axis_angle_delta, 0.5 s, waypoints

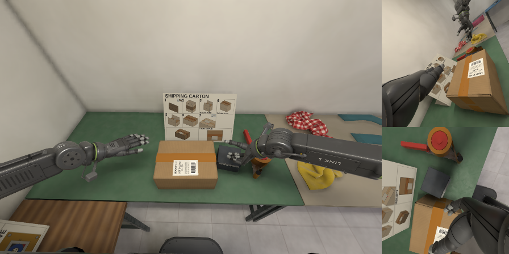R 454 -146 1036, 46 82 -35, -17 -30 -94, 70, tips 13 -2 104, 20 81 106, 5 80 105, -8 34 56, -18 33 50. L 418 238 1031, 18 -20 -96, -63 73 -27, 25, tips 47 -87 62, 22 -120 81, 3 -129 86, -15 -122 81, -34 -103 72. Base. Camera 129 2 1538, 66 1 -75, 2 -100 0

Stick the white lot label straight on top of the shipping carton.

right position: -0.1 -0.1 0.1; gripper: 7.0; thumb: 0.0 0.0 0.0; index: 0.0 0.0 0.0; middle: 0.0 0.0 0.0; ring: 0.0 0.0 0.0; little: 0.0 0.0 -0.1
left position: 0.2 0.4 0.6; rotation: -0.45 -0.23 0.86 0.8; gripper: 2.5; thumb: 0.0 0.0 0.0; index: 0.0 0.0 0.0; middle: 0.0 0.0 0.0; ring: 0.0 0.0 0.0; little: 0.0 0.0 -0.1
base: 0.0 0.0 0.0
